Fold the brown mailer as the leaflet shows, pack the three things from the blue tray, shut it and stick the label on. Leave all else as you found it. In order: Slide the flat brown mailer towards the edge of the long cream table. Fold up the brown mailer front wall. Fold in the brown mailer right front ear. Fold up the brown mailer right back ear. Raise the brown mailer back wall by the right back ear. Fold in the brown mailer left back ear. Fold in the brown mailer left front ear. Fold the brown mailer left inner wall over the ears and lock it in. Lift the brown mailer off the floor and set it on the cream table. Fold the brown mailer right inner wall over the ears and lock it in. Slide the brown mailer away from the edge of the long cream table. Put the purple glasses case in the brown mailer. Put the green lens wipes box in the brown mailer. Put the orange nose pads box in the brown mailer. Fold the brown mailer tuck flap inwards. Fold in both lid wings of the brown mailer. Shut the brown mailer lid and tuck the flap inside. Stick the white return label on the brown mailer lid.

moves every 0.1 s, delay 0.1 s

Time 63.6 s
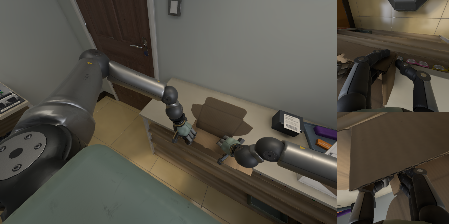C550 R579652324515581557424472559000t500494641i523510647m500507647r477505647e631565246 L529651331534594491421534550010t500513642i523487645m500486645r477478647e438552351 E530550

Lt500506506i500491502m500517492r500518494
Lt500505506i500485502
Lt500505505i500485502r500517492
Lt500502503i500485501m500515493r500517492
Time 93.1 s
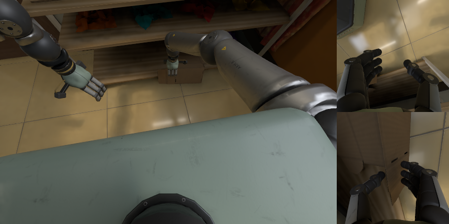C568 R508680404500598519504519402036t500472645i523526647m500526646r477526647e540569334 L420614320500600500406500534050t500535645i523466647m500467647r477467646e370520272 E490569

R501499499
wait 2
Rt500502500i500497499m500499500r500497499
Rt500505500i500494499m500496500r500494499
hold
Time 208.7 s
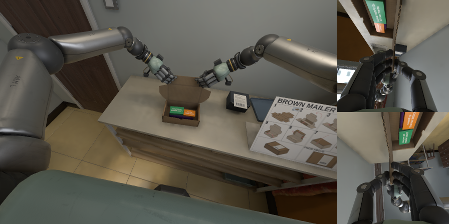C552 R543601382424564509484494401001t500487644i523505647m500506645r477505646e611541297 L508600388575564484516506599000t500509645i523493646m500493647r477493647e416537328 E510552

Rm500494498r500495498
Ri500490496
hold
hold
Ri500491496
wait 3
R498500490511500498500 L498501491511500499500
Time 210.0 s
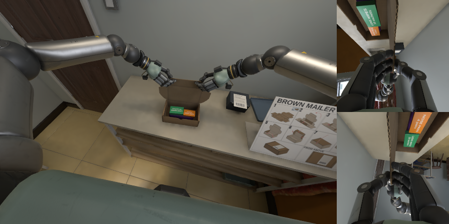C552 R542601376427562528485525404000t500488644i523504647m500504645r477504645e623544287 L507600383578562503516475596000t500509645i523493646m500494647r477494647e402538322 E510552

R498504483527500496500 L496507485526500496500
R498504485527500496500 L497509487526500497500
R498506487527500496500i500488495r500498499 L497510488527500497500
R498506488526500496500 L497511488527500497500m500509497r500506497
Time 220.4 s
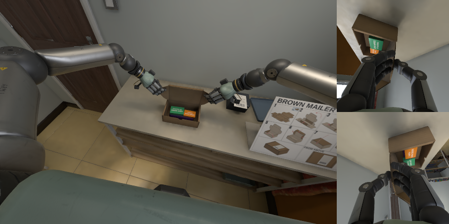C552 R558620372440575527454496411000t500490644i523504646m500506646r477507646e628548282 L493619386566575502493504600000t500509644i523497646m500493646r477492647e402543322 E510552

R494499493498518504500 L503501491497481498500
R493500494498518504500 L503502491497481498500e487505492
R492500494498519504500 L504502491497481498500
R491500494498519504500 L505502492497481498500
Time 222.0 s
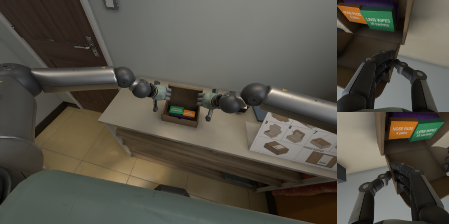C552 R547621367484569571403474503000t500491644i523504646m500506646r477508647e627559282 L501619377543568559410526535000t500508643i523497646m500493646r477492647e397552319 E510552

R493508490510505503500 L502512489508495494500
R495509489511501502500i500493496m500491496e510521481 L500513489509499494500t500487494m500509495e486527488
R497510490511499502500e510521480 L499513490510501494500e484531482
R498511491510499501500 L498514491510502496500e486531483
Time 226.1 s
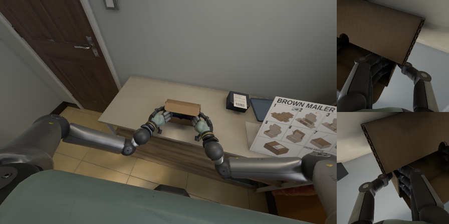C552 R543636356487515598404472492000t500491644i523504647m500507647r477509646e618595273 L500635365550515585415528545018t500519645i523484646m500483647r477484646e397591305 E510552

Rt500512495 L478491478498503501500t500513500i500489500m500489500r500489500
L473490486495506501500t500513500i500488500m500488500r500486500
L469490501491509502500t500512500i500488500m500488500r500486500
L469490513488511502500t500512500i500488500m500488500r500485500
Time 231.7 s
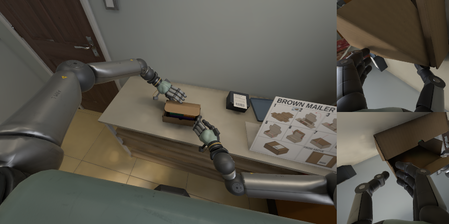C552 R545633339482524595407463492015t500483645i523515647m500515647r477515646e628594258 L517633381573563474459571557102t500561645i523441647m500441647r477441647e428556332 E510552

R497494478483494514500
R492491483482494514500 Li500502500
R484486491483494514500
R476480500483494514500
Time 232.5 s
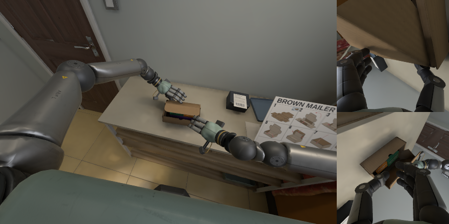C552 R532622331451553569431428507014t500483645i523515647m500515647r477515646e640562258 L517633381573563474459571557102t500561645i523440646m500441647r477441647e428556332 E510552

R460484523491508507500
R459490527495513503500e455490565 Li500502501
R468493522499513501500e458491553
R484496510e478496525
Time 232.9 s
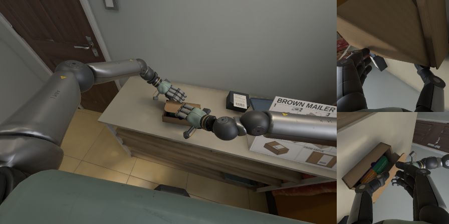C552 R516616340452558566441423524014t500483645i523515647m500515647r477515646e627557282 L517633381573563475459571557102t500561645i523441647m500441647r477441647e427556331 E510552

R497498500500502500500e494501506 Li500503500
hold
Li500503500
hold
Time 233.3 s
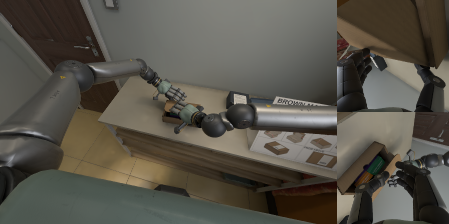C552 R513614343457557569442423527014t500483645i523515647m500515647r477515646e621556288 L517633381574563475459571557102t500561645i523442647m500441647r477441647e427556331 E510552

R499500500
hold
R499500499
hold
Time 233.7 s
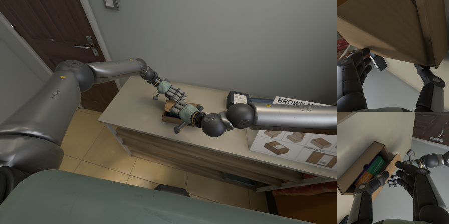C552 R513615343457557569442423528014t500483645i523515647m500515647r477515646e622556288 L517633381574563475459571557102t500561645i523441646m500441647r477441647e428556331 E510552

hold
Li500501501
hold
R500501499
R500510498 L500499497
R500519497500499500500 L500499497500500500500
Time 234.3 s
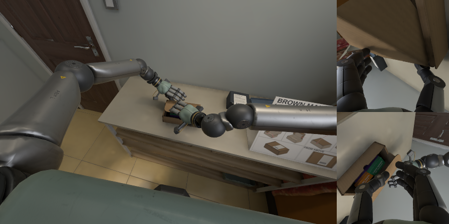C552 R512615343456557569442423527014t500483645i523515647m500515647r477515646e621556288 L517633381574563475459571557102t500561645i523441647m500441647r477441647e428556331 E510552

R500521497 L499499497i500501500
R501519499
R501516502e500510498
R501514503e499507499 Li500501499
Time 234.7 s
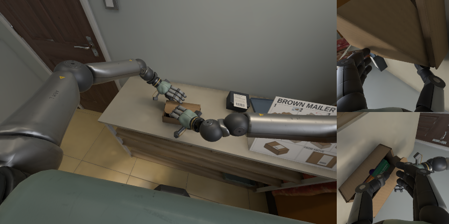C552 R512624343456558569442423527014t500483645i523515647m500515647r477515646e622563286 L517633380574563475459571557102t500561645i523441647m500441647r477441647e427556331 E510552

R501512504e499505500
R501510505m500499499 L500500498
R501510506r500499500
R501509507 Li500499500
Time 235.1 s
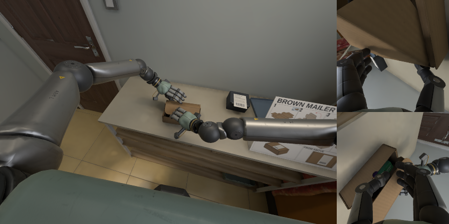C552 R513629345456557569442423527014t500483645i523515647m500515647r477516646e622566286 L517633380574563475459571557102t500561645i523442646m500441647r477441647e427556331 E510552

R502508508
R502508508
R502507508r500498501 L500499498500499500500
R502506509 Lt500499500
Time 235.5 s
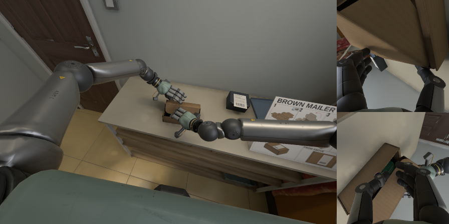C552 R514632348456557569442423527013t500483645i523515647m500514646r477516646e621567286 L517633380574563475459571557103t500561645i523441646m500441647r477441647e427556331 E510552

R501504506
Rr500498500
Lt500497500
R500500501 Lt500497501i500500501
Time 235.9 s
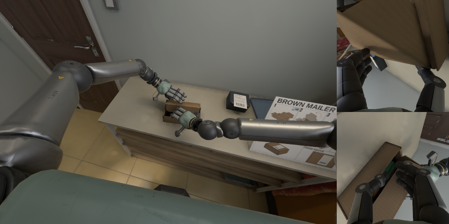C552 R514634350456557569442423526013t500483645i523515647m500514646r477514647e621568286 L517633380574563476458571557103t500562644i523441646m500441647r477441647e426556331 E510552

L500500498500500500500
R500503500 L500501496503502501500e500495499
R500506499 L500502493507503502500t500496501e496493499
R500507498r500501501 L500503493507502502500e496494500
R500505499 L500503494505502501500i500501500e499499499
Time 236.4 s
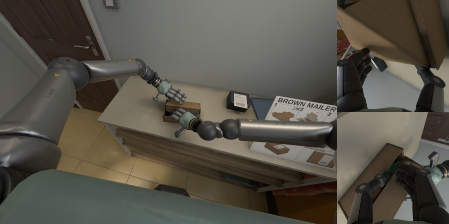C552 R514636349456557569442423527013t500483645i523515647m500514646r477513646e621569286 L517633379572566478459566563102t500561645i523440647m500441647r477441647e425554331 E510552

R501506498 L500504494505502501500e499500500
R500506498r500503501 L500503494505502501500
R500506497 L499503494505502501500t500498500
R500506496 L499504494505502501500
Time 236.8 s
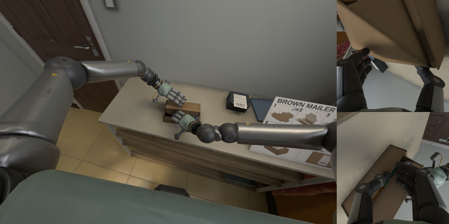C552 R513639348456558569442423527013t500483645i523515647m500514646r477513647e620571286 L517635378571568482460561568101t500560645i523440647m500441647r477441647e423553330 E510552

R500506496r500503501 L500504494505501502500i500502500
R499506497 L500504495504501502500
R499505497r500504501 L500504495504501501500
R499503497 L500503496503501501500t500499500
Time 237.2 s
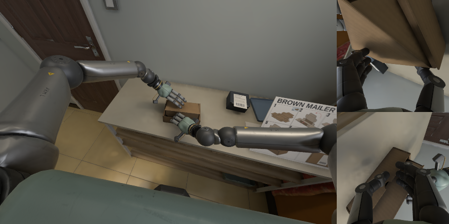C552 R513642346456558569442423527013t500483645i523515647m500514646r477514647e620574285 L517636378570570485460555573101t500560645i523440646m500441647r477441647e421552330 E510552

R500501498 L499502496
Li500503501
hold
Rr500504501
R500498500 L500503497502500501500t500499500
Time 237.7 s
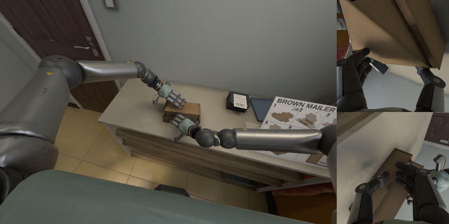C552 R513643345456558569442423527013t500483645i523515647m500514646r477515647e620575285 L517636377569571486460554574101t500560645i523440647m500441647r477441647e421551330 E510552

R501495494 L500505496506501501500
R503492487e507495496 L499507495510502502500
R505490483e508495494 L500508494513502503500i500504500
R504491482r500499500e508497493 L500508495514502503500
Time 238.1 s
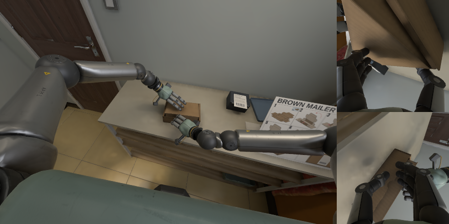C552 R514641342456557569442423527013t500483645i523515647m500514646r477518647e621574284 L517637376568573492461546580101t500560645i523440647m500441647r477441647e419551329 E510552

R504492482r500497499e507498493 L499507495514501502500
R503492484 L499507496513501502500t500500501
R502494490 L499505497508501501500i500503501
hold
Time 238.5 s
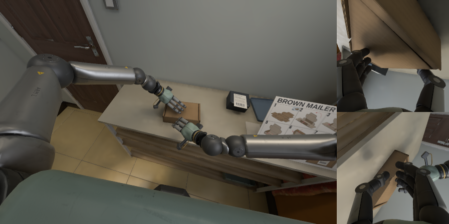C552 R516638335456557569442423527013t500483645i523515647m500514646r477516647e625573281 L517639376566575505461529587101t500560645i523440646m500441647r477441647e415550329 E510552

L499504498501500501500t500500499
Lt500500499
R503497499t500498500i500502500m500503500r500502500 L499501498t500499499i500506501m500502500r500502500
R517485498501502500500i500503500 L499489501t500496500i500508501m500505500r500506500
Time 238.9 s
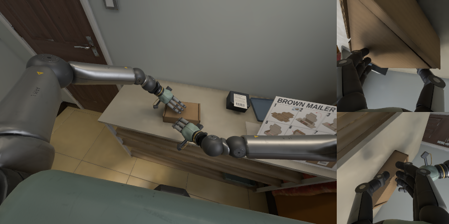C552 R516638335456557569442423527013t500483645i523515647m500515646r477515647e625572280 L517639376566575505461529587101t500560645i523440646m500441647r477441647e415550328 E510552

R533473498501504501500 L500473506502501501500t500492500i500511500m500508500r500509500
R544477504502510504500e526483468 L500458508504503504500t500501500i500511500m500510500r500510500
R548489510504517506500t500499500e519498469 L499456507505506508500i500510500m500511500r500511500
R551497514505520506500e513507472 L504465508507509512500i500505500m500505500r500505500
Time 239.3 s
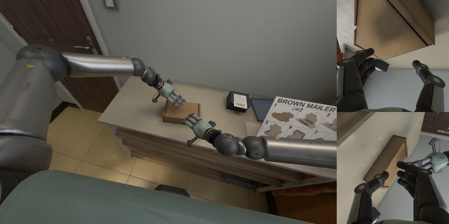C552 R531629337462554575448420531018t500481645i523518647m500517646r477517647e634567270 L516627378563577506463524590089t500557645i523452646m500451647r477451646e415543328 E510552

R551500516505521506500 L508479508509512516500i500504500m500505500r500504500
R550501517505521506500 L510486508510513518500t500490501i500504500r500503500
R551501517505522506500 L510487507510514519500t500494500i500501500m500501500r500501500
R550500517505521506500e501506493 L510488506510513518500t500492500m500501500r500501500
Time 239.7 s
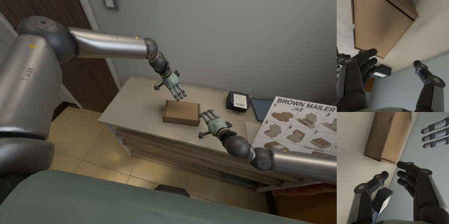C552 R554629344483546587467414539018t500481645i523518647m500517646r477517647e638570259 L518619382544590507476504597082t500556645i523457646m500456647r477457646e428529330 E510552

R549499516505521506500e499505498 L511488506510513518500t500492500
R550499517505522506500e498506500 L510489506510513518500t500493500
R549500517505522507500e497507502 L510489506510513518500t500494500e550490493
R549500518505522507500e497506504 L510490506510513518500t500495500i500503500m500503500r500503500e548498493
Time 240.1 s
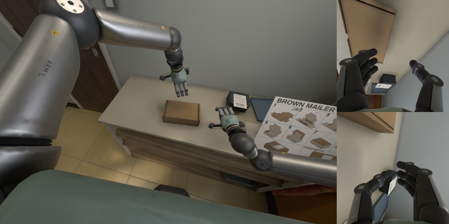C552 R576629353507539592489409540018t500481645i523518647m500517646r477517647e638573257 L522615386520597515498485599074t500548645i523457646m500457647r477457646e449519329 E510552

R548499518505521506500e496505505 L508491505509512517500t500488500i500507500m500507500r500507500e543504492
R549498518505522506500e496504507 L504494502506508511500t500499500i500499500m500499500r500499500
R544498516505520506500 Lt500501500i500498500m500498500r500498500
R526498510503513503500
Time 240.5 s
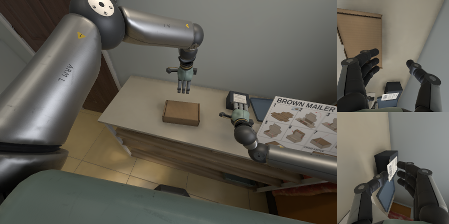C552 R598629361532535588510406534018t500481645i523518647m500517646r477517647e637574258 L525612388504597524516476596065t500542645i523459647m500459647r477459647e465518326 E510552

R508499502 L498499499
Li500499500m500499500r500499500
R499499498
R499501499
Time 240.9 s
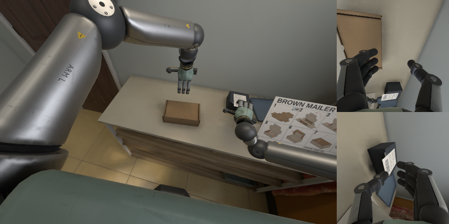C552 R603629362538534586514406531018t500481645i523518647m500517646r477517647e637575259 L525612388504597524516476596069t500544645i523458646m500458647r477458646e465518325 E510552

R503512503
R507523506500501500500
R510521509
R511514511500501500500
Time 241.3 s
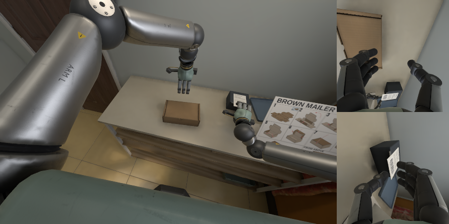C552 R606636364539534585514406531018t500481645i523518647m500517646r477517647e636577259 L525612388504597524515476596069t500544645i523457646m500457647r477457646e465518326 E510552

R511505512
R508501511
R504499507
hold
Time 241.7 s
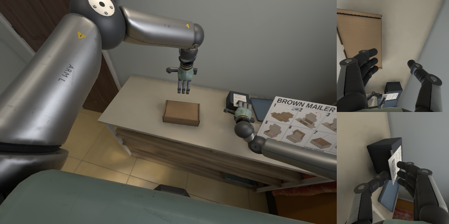C552 R610639370540534585515406531018t500481645i523518647m500517646r477517647e635579259 L525612388504597524515476596069t500544645i523457646m500457647r477457646e465518325 E510552

hold
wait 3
R499498499
R499497498e500498502
Re500498502
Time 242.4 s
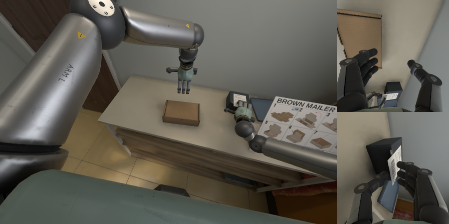C552 R610639370540534585515406531018t500481645i523518647m500517646r477517647e635578259 L525612388504597524515476596069t500544645i523457646m500457647r477457646e465518325 E510552

hold
hold
Rt500503500i500496500m500497500r500496500
Rt500504500i500494500m500496500r500495500
Rt500504500m500496500r500495500
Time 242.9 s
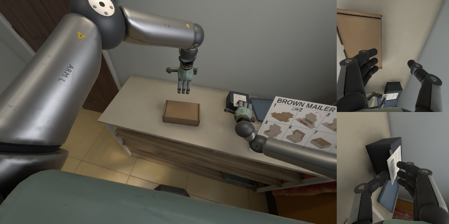C552 R610638370540534585515406531018t500481645i523517647m500517646r477517647e635578260 L525612388504597524515476596069t500544645i523457646m500457647r477457646e465518325 E510552

Rt500504500i500494500m500496500r500495500
Rt500504500i500494500m500496500r500495500
Rt500504500i500494500m500496500r500495500
Rt500504500i500494499m500496500r500495499
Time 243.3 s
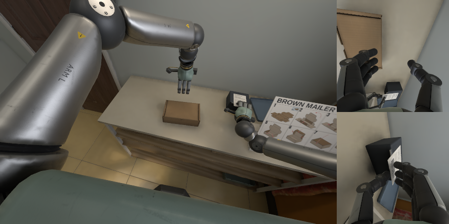C552 R610638370540534585514406531008t500486645i523510647m500512646r477510647e635578260 L525612388504597524515476596069t500544645i523457646m500457647r477457646e465518325 E510552

Rt500504500m500496500r500495499
Rt500504500m500496500r500496500
Rt500505500i500499500m500496500r500501500
Rt500501500m500501500r500499500
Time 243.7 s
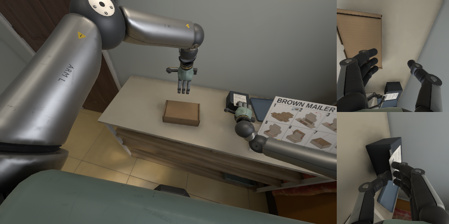C552 R610638370540534585515406531001t500489645i523506647m500507646r477506647e635578260 L525612388504597524515476596069t500544645i523457646m500457647r477457646e465518326 E510552

R499499500t500503498i500497498m500500499r500497498
Ri500497498m500499499
Rt500504499i500496499m500498500r500496499
Rt500504499m500498500
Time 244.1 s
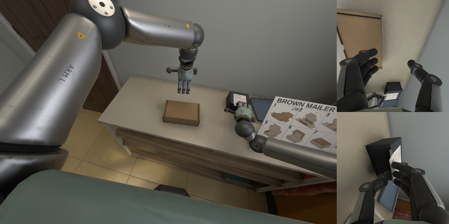C552 R610638370540534585514406531000t500490645i523506646m500507646r477506646e635578260 L525612388504597524515476596069t500544645i523457646m500457647r477457646e465518326 E510552

hold
hold
R498488499 L515502494
R498475499 L529504489
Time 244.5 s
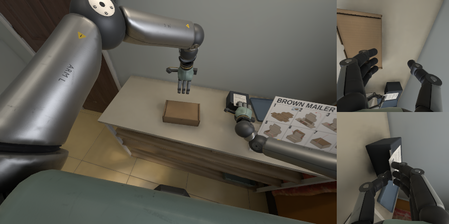C552 R610638370540534585514406531000t500490645i523505647m500506646r477506647e635578260 L525612388504597524515476596069t500544645i523457646m500457647r477457646e465518326 E510552

R495466496r500498499 L524502490
R490462494e507485495 L508499495
R479464495m500498499
R468470497500499499500
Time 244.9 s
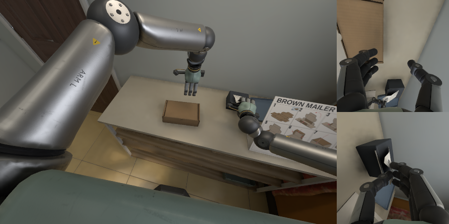C552 R608626369540534585515406531000t500491645i523503646m500506647r477503646e637573257 L533613385504597524516476596069t500544645i523457646m500457647r477457646e472520324 E510552

R459482497500498499500
R453494494501498500500e481495540 L499500499
R455500493501498500500
R458500493501498499500t500502499
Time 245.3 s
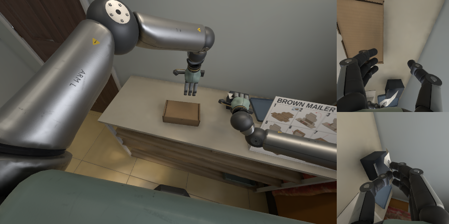C552 R592618367538534586514406531000t500491645i523503646m500506646r477503646e634570267 L533613386504597524515476596069t500544645i523457646m500457647r477457646e472520324 E510552

R460501492500498499500
R465500494500499499500e451457557
R469500494500499499500e463458539
R471498494e476471521
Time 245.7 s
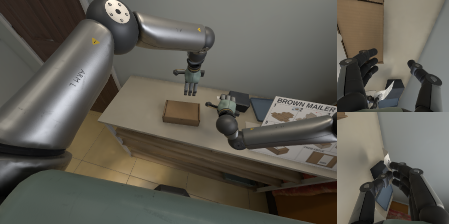C552 R577618365535534588512406531000t500491645i523503646m500507646r477503646e616556292 L533613385504597524515476596069t500544645i523457646m500457647r477457646e472520324 E510552

R465501490500499499500e479486514
R455502489500498499500e476498515
R448502490500497499500e477509513
R447501491500497500500e480516511
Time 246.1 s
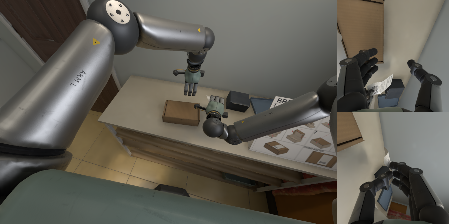C552 R562618363534532589509405530000t500491645i523503646m500507646r477503646e603545302 L534613385504597524516476596069t500544645i523457646m500457647r477457646e473520324 E510552

R449502491500497500500e482522509
R450501491500497500500e482525507
R450501491500497499500e480528506
R451501492500497499500e476526507
